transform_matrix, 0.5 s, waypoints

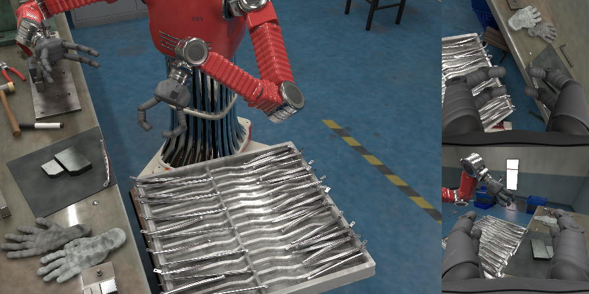R 560 -128 946, 36 93 -7, 93 -35 9, 126, tips 18 -74 147, 18 74 147, -18 74 147, -18 -74 147. L 645 179 866, 66 -16 -74, 23 -89 40, 32, tips 18 26 131, 18 -22 130, -18 -22 130, -18 22 130. Camera 1430 714 1663, -68 -30 -67, -40 91 0
right matrix: -0.061 0.931 0.360 0.560 0.099 -0.353 0.930 -0.128 0.993 0.092 -0.071 0.946; gripper: 0.126; thumb: 0.018 -0.074 0.147; index: 0.018 0.074 0.147; middle: -0.018 0.074 0.147; ring: -0.018 -0.074 0.147
left matrix: 0.715 0.233 0.659 0.645 0.434 -0.887 -0.156 0.179 0.549 0.398 -0.735 0.866; gripper: 0.032; thumb: 0.018 0.026 0.131; index: 0.018 -0.022 0.130; middle: -0.018 -0.022 0.130; ring: -0.018 0.022 0.130

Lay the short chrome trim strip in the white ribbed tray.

right matrix: -0.062 0.931 0.359 0.560 0.099 -0.352 0.931 -0.128 0.993 0.093 -0.071 0.946
left matrix: 0.682 0.652 0.332 0.710 0.587 -0.758 0.285 0.055 0.437 0.000 -0.899 0.756; thumb: 0.018 0.024 0.131; index: 0.018 -0.024 0.131; middle: -0.018 -0.024 0.131; ring: -0.018 0.024 0.131
